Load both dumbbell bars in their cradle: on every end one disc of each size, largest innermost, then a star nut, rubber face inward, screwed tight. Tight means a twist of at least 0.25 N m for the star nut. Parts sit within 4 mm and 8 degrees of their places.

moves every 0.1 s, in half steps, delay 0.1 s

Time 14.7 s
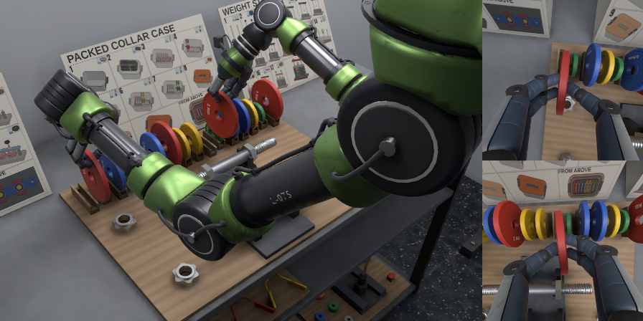C538 R499671527475593526571500570005t500488644i512510647m488510647e587644468 L431677469473593525574504567005t500511644i512489646m488489646e501643392

R641508491511498493500 L639510473502502498500
R630538475506506499500 L639516481505502497500
R613558456499512504500 L638516485507504496500
R588562443495514507500 L621514489507504496500
R562552445494512508500 L596510491
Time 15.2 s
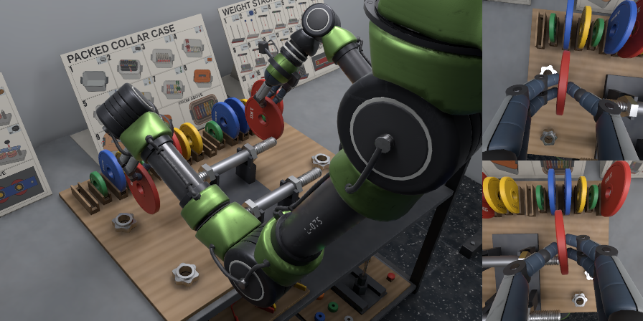C538 R525674524477593530571495570005t500488644i512510647m488510647e604655459 L459680464473593526575503566005t500511644i512489646m488489646e520656382

R535530463495508505500t500523488i500480489m500480490 L560504495503502497500
R516512480 L530500495t500478488i500520490m500520490
hold
hold
hold
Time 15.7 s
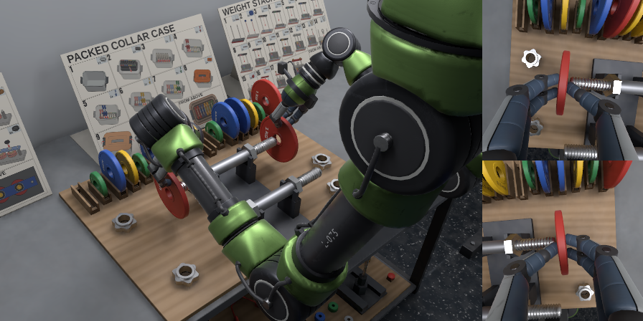C538 R533682517476593528575500566005t500488644i512510647m488510647e612660450 L471682464475593528576500565005t500511644i512489646m488489646e528659377

hold
R501492494505504497500 L508490500497496505500
R494494491508506492500 L512492506494492508500
R489494488 L514492509
R489492486505504497500 L515492511
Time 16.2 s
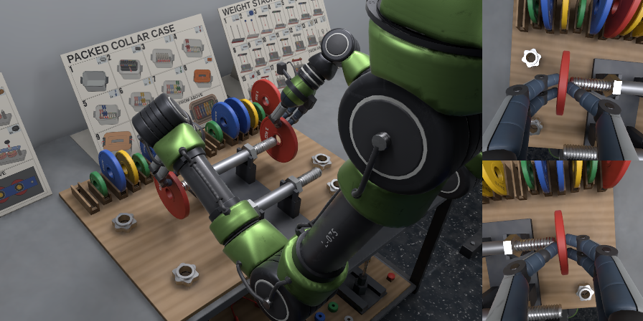C538 R533682517477593529576498565005t500488644i512510647m488510647e612660450 L471682464474593527575502566005t500511644i512489646m488489646e528659377

R489492486 L515490511
R488492482 L519490510
R480492476 L526490517
R473492469 L536492523
R465492465 L541492530
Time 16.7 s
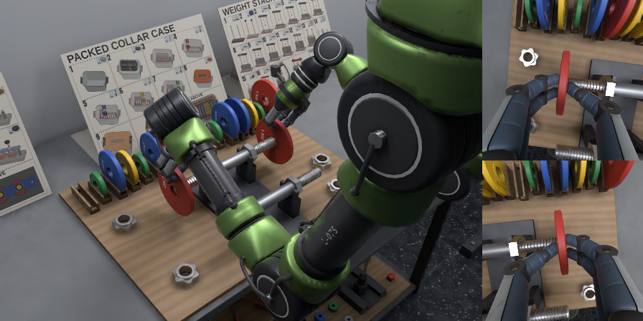C538 R529683515480592532577495563005t500488644i512510647m488510647e611660449 L474682467471593524573505568005t500511644i512489646m488489646e529659378

R463492461 L544492531
R460492460 L544492533
R461490462 L544492531
R465490465 L541492530
R470490468 L536492525
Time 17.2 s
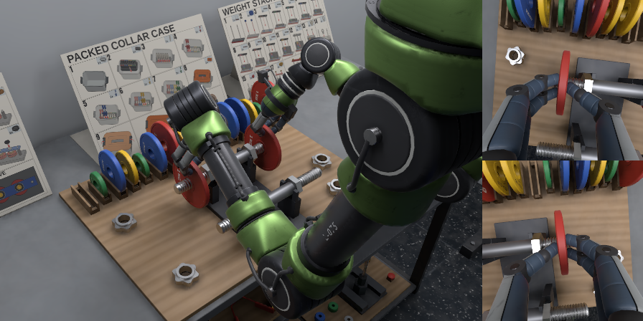C538 R522683508480592532577495563005t500488644i512510647m488510647e609659447 L482682474471593524573505568005t500511644i512489646m488489646e531659381

R477492472 L529492518
R483500481t500517492i500484492m500484492 L522498514t500483492i500516493m500516493
R491502488500500500500t500506498i500495498m500495498 L514498507t500494498i500506498m500505498
Rt500499500i500501500m500501500 L509498502t500501500i500499500m500499500
Rt500498500i500502500m500502500 L506498499t500502500i500498500m500498500
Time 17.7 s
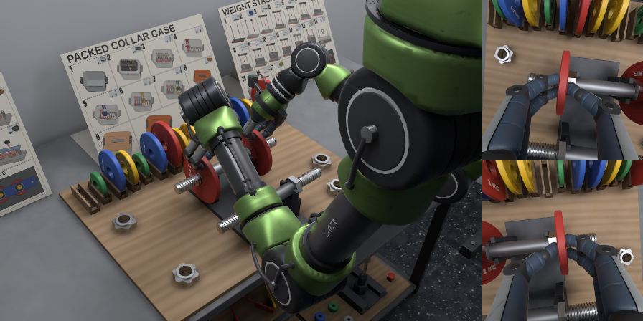C538 R517683503480592533577495563006t500488644i512510647m488510647e607659447 L487683478471593525573505568006t500512645i512489647m488489646e532659382

Rt500497500i500503500m500503500 Lt500503500i500497500m500497500
Rt500496500i500503500m500503500 Lt500504499i500497499m500497499
Rt500495500i500506499m500506499 Lt500504500i500495499m500495499
Lt500504501m500496500
Rt500498501 Li500497500
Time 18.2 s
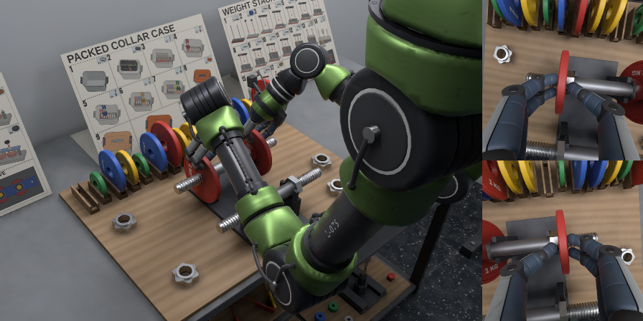C538 R516683503480592532577495563015t500483645i512515647m488515647e606659447 L488682478471593525573504568015t500516644i512484646m488484646e532659382

Ri500501500m500501500 Lt500502501
hold
L500500498
hold
hold
L500498498
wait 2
R506478490 L505484495
